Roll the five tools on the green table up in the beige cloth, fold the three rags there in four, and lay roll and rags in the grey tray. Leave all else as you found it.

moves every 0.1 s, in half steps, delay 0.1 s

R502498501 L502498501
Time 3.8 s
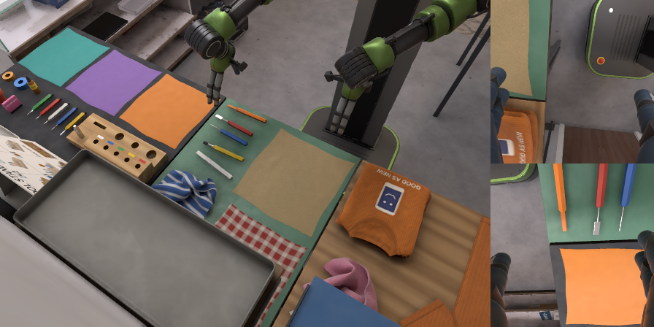C557 R478704452500600500451500413126t500425646i512574647m488574647e531619490 L569704423500600500549500587126t500575645i512426647m488426647e633621446

B503497500
B510489500
L500500500 B519477501
B528466501
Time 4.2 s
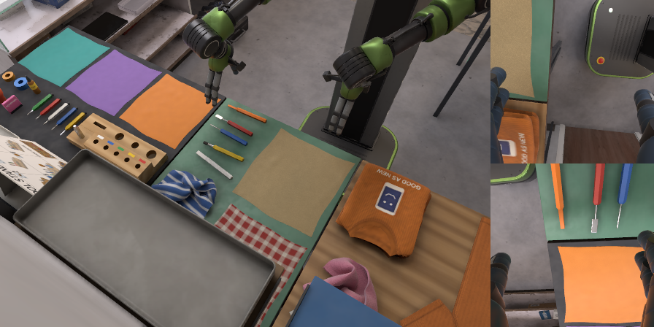C557 R474703451499600500451500413126t500425646i512574647m488574647e525619489 L565704422499600500549500587126t500575645i512426647m488426647e627621445

B535458501
B539453501
B540451501
B539453501
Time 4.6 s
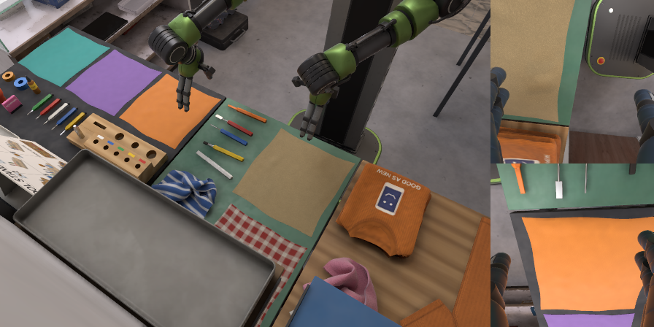C557 R448705445500600500451500413126t500425646i512574647m488574647e501619484 L539704417500600500548500587126t500575645i512426647m488426647e604621441

B535458501
B528466501
B520476501
B510488501
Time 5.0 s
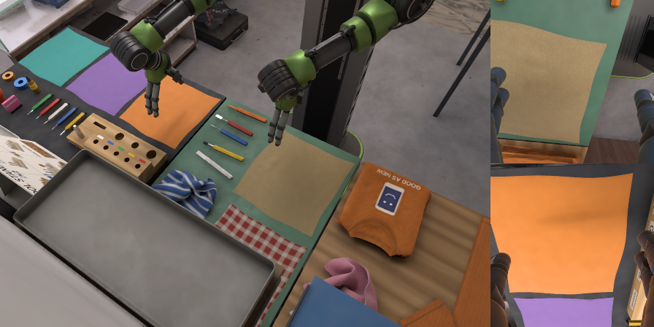C557 R430705442500600500452500412126t500425646i512574647m488574647e483619481 L521704414500600500548500588126t500575645i512426647m488426647e586621437

hold
hold
hold
hold
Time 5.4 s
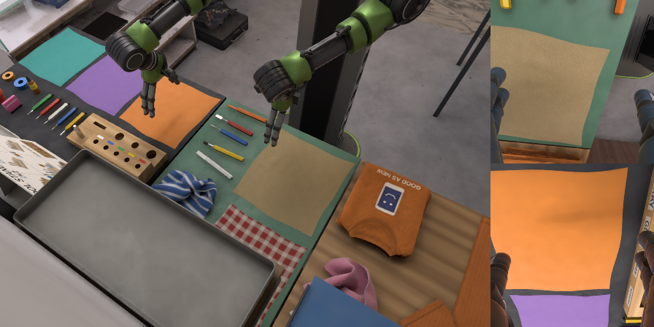C557 R431704442500600500452500412126t500425646i512574647m488574647e482619481 L522704414500600500548500588126t500575645i512426647m488426647e585621437

hold
hold
hold
hold
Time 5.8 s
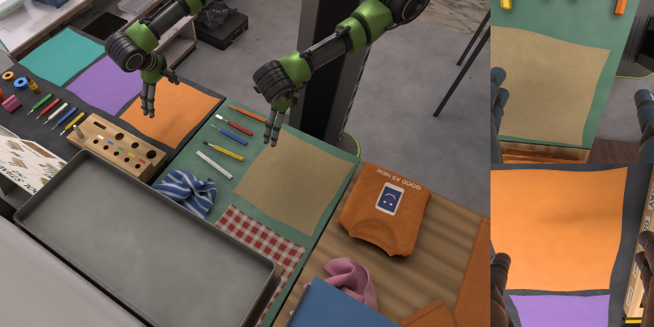C557 R429704441500600500452500412126t500425646i512574647m488574647e482619480 L520704413500600500548500588126t500575645i512426647m488426647e584621437

hold
hold
hold
hold
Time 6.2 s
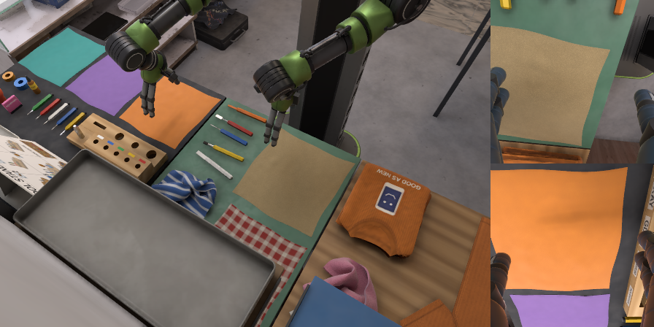C557 R430704442500600500452500412126t500425646i512574647m488574647e482619480 L521704414500600500548500588126t500575645i512426647m488426647e584621437

R520500487499500502500t500506500i500494500m500494500 L524494488496500502500
R540500477t500512500i500488500m500488500 L548490476492500504500
R559498469496500502500i500489500m500489500 L568486466488500506500
R563496467496500502500t500511499i500490499m500490499 L572486464487500508500
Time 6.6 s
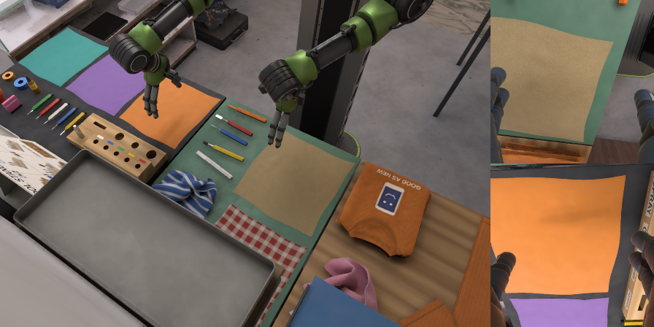C557 R433705439500600500452500412115t500433646i512565647m488565647e483619480 L525703411499600498548503588126t500575645i512426647m488426647e588622438

R561496466495500504500t500511500i500489500m500489500 L572486464487500508500
R559500465t500511500i500489500m500489500 L571486463487500508500
R557500465494500501500t500512500i500488500m500488500 L569486462485500506500
R557500465494500501500t500511500i500489500m500489500 L569486462485500506500
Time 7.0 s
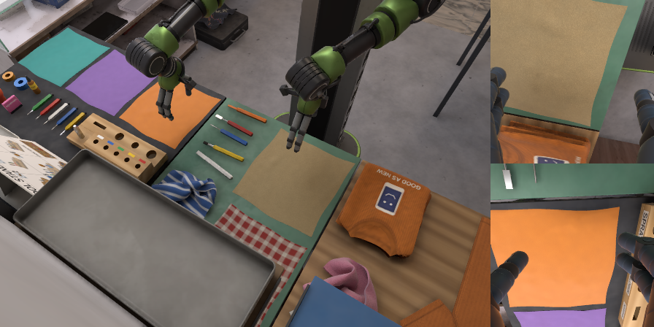C557 R445704432497600497452496413086t500448646i512551647m488551647e489620482 L539700403493599489548513587126t500575645i512426647m488426647e600623446

R557500465494500501500t500511500i500489500m500489500 L569486465486500505500
R558500466496500502500t500512500i500488500m500488500 L569486465486500505500
R559500465496500502500t500512500i500488500m500488500 L569486465485500506500
R560500468494500501500t500512500i500488500m500488500 L569486465487502508500
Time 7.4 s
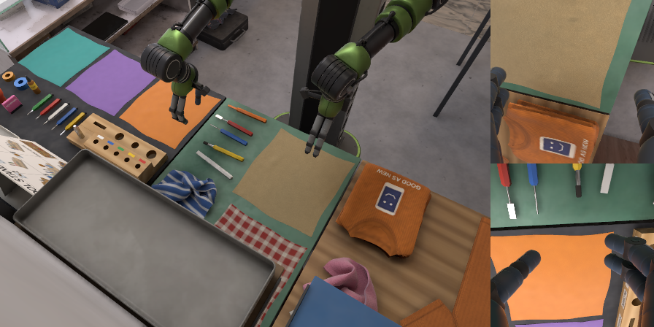C557 R455704426496600495452493413059t500462646i512537647m488537647e492621483 L550698396489598481547521586126t500575645i512426647m488426647e606622453

R558500466494500501500t500504499i500497499m500497499 L569486465487500508500
R558498466494500501500t500516496i500488497m500488497 L569486465486500505500
R557498465496502502500t500503500i500498500m500498500 L568486464486500505500
R557498465496502502500t500515496i500488498m500488498 L569486465486500505500
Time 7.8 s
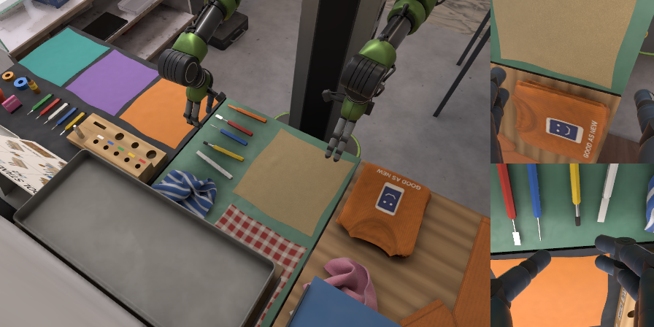C557 R465704420495600492452491413036t500475644i512527645m488527645e495621483 L562696390485595474546530583126t500575645i512426647m488426647e609621460

R557500465494500501500t500496502i500501502m500501502 L568486464485500506500
R557500465494500501500i500501501m500501501 L569486465485500506500
R558500466494500501500 L568486464485500506500
R554500468496500502500 L565486467488500506500
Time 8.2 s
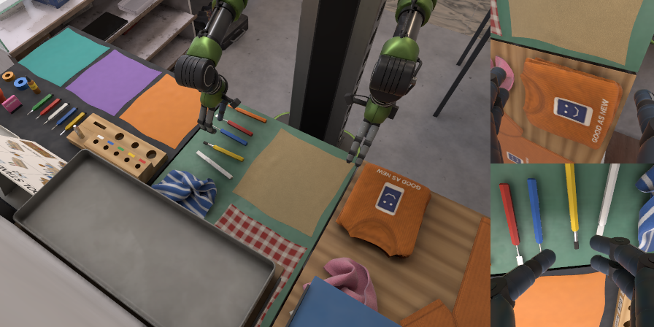C557 R474705413494599489451488413038t500472645i512527647m488527647e496621482 L574693383481592467545539581126t500575645i512426647m488426647e607620467

R539498479 L547490478490500503500
R520498490497500500500
hold
hold
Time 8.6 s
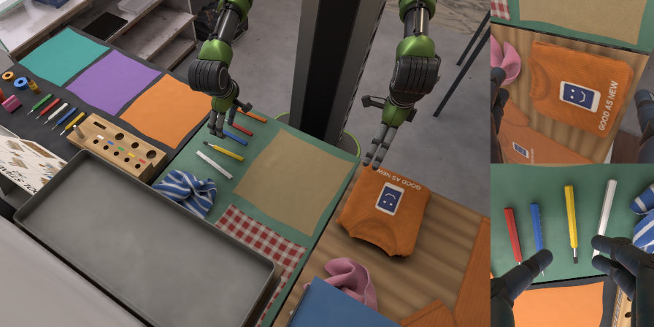C557 R479705410493599488452486414040t500471646i512528647m488528647e497621481 L580692380479591463545542579126t500575645i512426647m488426647e605619469

hold
hold
L502500501
hold
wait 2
